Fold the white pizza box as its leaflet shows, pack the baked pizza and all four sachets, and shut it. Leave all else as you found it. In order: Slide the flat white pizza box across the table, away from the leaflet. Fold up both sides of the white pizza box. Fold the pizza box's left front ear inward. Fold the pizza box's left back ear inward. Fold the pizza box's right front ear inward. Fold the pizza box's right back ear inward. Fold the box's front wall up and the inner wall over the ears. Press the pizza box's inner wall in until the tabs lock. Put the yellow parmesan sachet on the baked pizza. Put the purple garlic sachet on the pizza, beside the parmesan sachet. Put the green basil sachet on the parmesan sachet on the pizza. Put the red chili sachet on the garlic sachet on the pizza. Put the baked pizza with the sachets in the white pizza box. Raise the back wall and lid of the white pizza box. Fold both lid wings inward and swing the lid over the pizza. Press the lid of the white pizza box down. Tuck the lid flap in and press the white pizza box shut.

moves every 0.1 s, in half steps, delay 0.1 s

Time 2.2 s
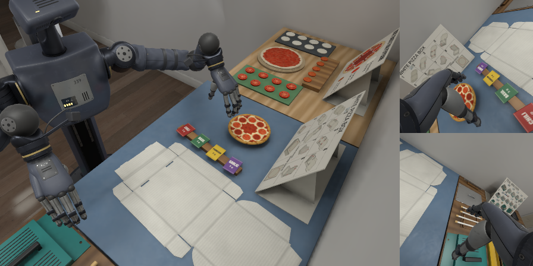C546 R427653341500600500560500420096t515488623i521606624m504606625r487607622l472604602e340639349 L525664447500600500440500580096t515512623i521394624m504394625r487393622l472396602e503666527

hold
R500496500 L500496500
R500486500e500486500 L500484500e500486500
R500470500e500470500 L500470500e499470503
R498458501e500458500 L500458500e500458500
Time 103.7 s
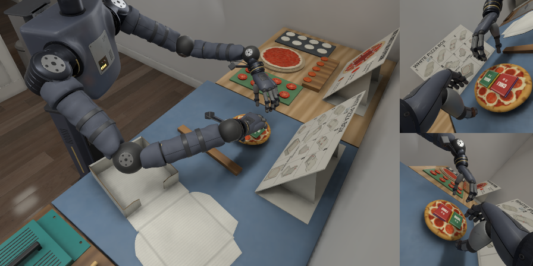C546 R553684432525593528561463570062t515508625i521585625m504585626r487586622l472588609e454661381 L572684469514593467464536586063t515492625i521415626m504414625r488414622l472412609e489658541

R506540513 L495540489
R505522515 L492522484
R506506517 L492506482
R508500518 L492500482
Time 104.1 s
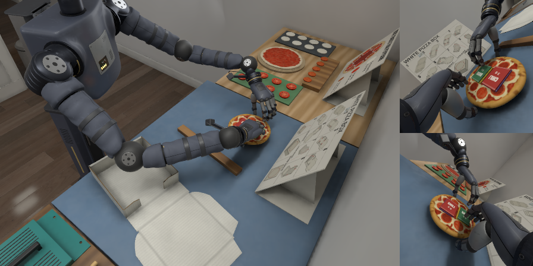C546 R555694436525593528561462570062t515508625i521585625m504585626r487586622l472588609e454664385 L571694467514593467464536586063t515492625i521415626m504414625r488414622l472412609e487661538

R508500516 L492500484
R503500512 L494500487t501498500
R502500508t501505500 Lt503496500
Rt501507500 Lt505494501
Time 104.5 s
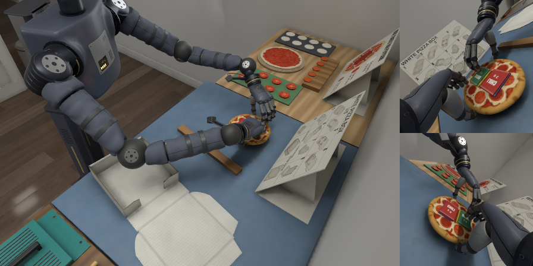C546 R556694438525593528561463570067t514503624i521585625m504585626r487586622l472588609e455664387 L570694464514593467464536586067t511496624i521415626m504414625r488414622l472412609e487661537

Rt502509500
R500498504t502510501 L497496495t507493501
R499476503t503511501 L497476495t507492500
R499452503t503512501 L497454495t508491500
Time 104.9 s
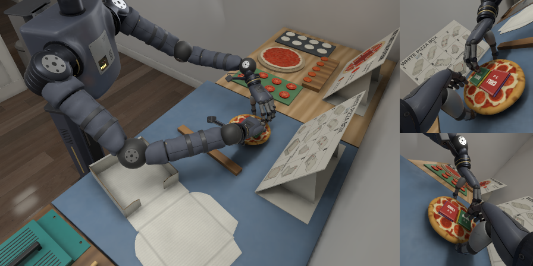C546 R556694439525593528561463570068t513503624i521585625m504585626r487586622l472588609e455664387 L570693464514593467464536586066t511496624i521415626m504414625r488414622l472412609e487661537

R497438503t503513500 L497440495
R493440503502502499500t504513500 L490440493498502501500t508490500
R470454503502512499500t504514500 L473452484498510501500t508490500
R445470501502520499500t504514500e454512449 L457470474498518501500t509489500
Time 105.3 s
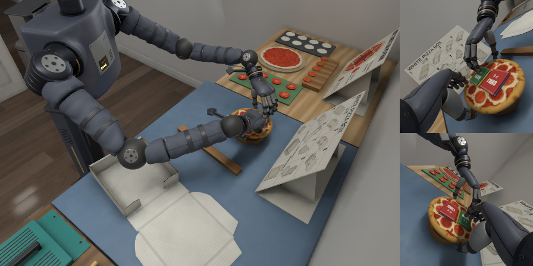C546 R555683438525593527562463569066t513504624i521585625m504585626r487586622l472588609e456661384 L569683464514594467465535587065t513495624i521415626m504414625r488414622l472412609e489658539

R428484498502524499500t505514500e440520446 L445482466498524501500
R422490499502526499500t505515500 L439490464498526501500t510488501
R423494500503526501500t506516500 L437494465499528503500t510487501
R424496502504526500500 L438496467499528503500t510486500e498504496
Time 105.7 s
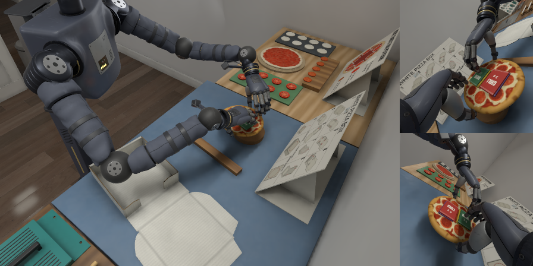C546 R542679436530593522573463558066t513504624i521585625m504585626r487586622l472588609e444665374 L559679459509594466479535591066t513495624i521415626m504414625r488414622l472412609e488659540

R425496500504526498500t506517500 L437496465498528501500t511485500
R425494500502526499500t506518499 L437496463496526502500
R425494500502526499500t506519499 L434494462497526503500t511485500
R426494497502528499500t507520499 L435496464499528503500t512484500
